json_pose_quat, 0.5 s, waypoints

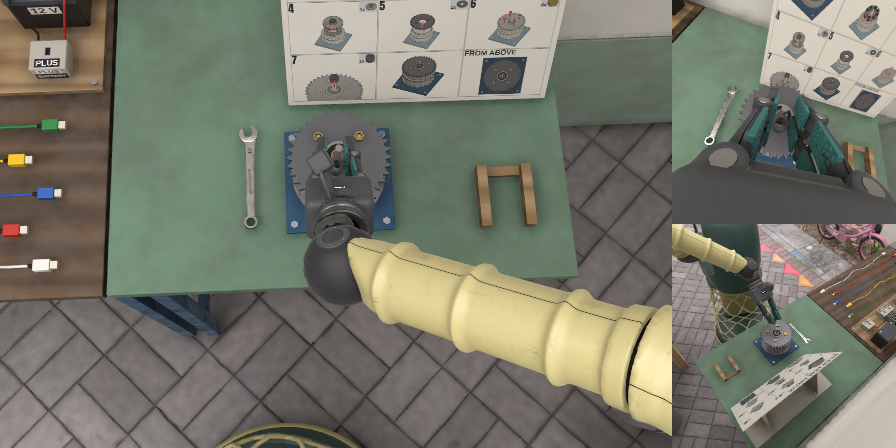R 631 85 189, 72 27 -64, 35 -94 0, 22. Camera 310 -22 1115, 25 8 -97, 31 -95 0
{"arm": {"position": [0.631, 0.085, 0.189], "rotation": [0.078, -0.892, -0.162, -0.415], "gripper": 0.022}}

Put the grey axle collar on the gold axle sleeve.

{"arm": {"position": [0.654, 0.088, 0.187], "rotation": [0.077, -0.891, -0.158, -0.418], "gripper": 0.000}}
